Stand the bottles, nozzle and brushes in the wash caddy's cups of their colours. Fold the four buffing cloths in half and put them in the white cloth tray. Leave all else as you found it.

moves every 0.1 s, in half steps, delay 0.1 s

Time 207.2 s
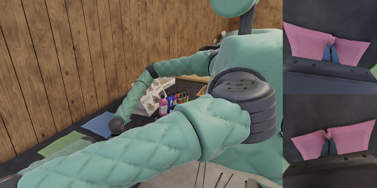C523 R458694467500600500581500441004e518593568 L428694427500600500420500560004e431584313

R501504502
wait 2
R501498502 L502498499
R501490502 L502490499
R503482501 L502480499
R503472501 L502472499
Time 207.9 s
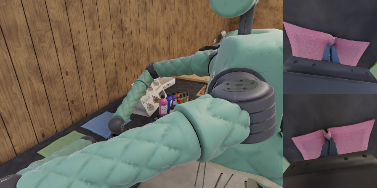C523 R457693468500600500581500441004e518593568 L428693427500600500420500560004e431584313

R504462500 L502462499
R503454498 L503454501
R503448498 L503446501
R502444499 L503444498
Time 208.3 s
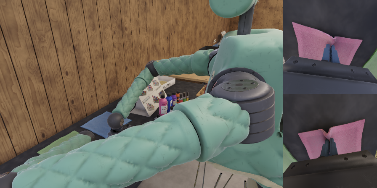C523 R458685468500600500580500441004e519590570 L428685427500600500420499560004e431581311

R500436500e494468506 L502436499e496470498
R502430499e494464506 L502428499e494464499
R503424501e497462507 L500426500e495464496
R503426501e499468506 L502426499e497468495
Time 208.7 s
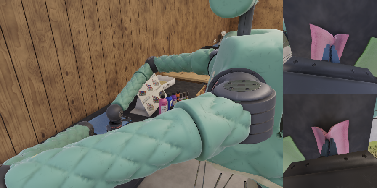C523 R458672467500600500581500441004e519583572 L428672427499600500420499560004e431574309

R502424499e498466504 L502426499e496470498
R504428500e498468504 L503428501e497472499
R503426501e498466504 L503426501e498472501
R502428499e497468502 L502426499e499468498
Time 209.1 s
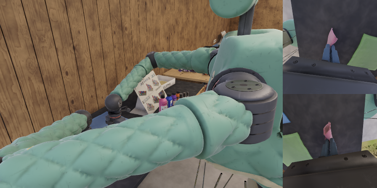C523 R458657468500600500581500441004e519575574 L428657427499600500420499560004e431566306

R500426500500502500500e497468502 L502426499e502468499
R502426499e499470503 L502424499e497470499
R503424501e498468501 L502424499e501470502
R503428501e497468499 L502428499e500472504
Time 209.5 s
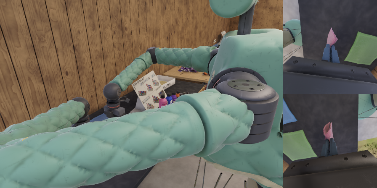C523 R458642467500600500580500440004e520567575 L428642427499600500420499560004e431559304

R503424501e497468499 L503424501e499470503
R502424499e497468499 L503426501e500470500
R502426499e498470497 L502426499e500468504
R502426499e496466498 L502426499e500484507
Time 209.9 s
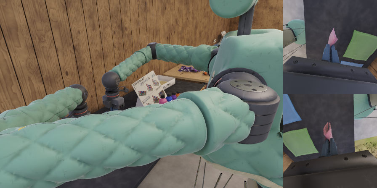C523 R458627468500600500580500440004e520560576 L428627427500600500420499560004e432551303

R504426500 L502424499e500474504
R503428501 L503428498e501470502
R502432499 L502430499e501470509
R502438499 L502440499e500478504
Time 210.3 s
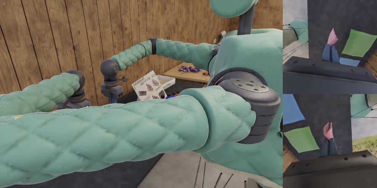C523 R458612468500600500580500440004e521551576 L428612427500600500420499560004e433544302

R503446501 L500446500
R503452501 L503452501
R504464500 L503462501
R502468499 L502468499
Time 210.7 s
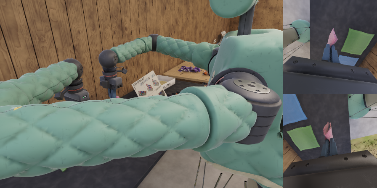C523 R458602468500600500580500440004e522546576 L428602427500600500420500560004e434539301

R502474499 L502474499
R502480499 L503480498
hold
hold
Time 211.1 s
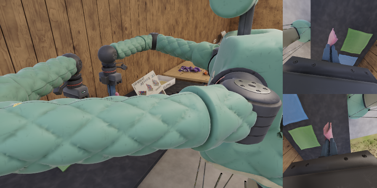C523 R457597468500600500580500440004e522543576 L428597427500600500420500560004e434537301

L503496501
hold
R504496500
L502498499
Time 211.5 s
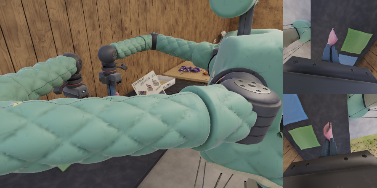C523 R457597468500600500580500440004e522543576 L428597427500600500420500560004e434537301

hold
R503496498
hold
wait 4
B500497500
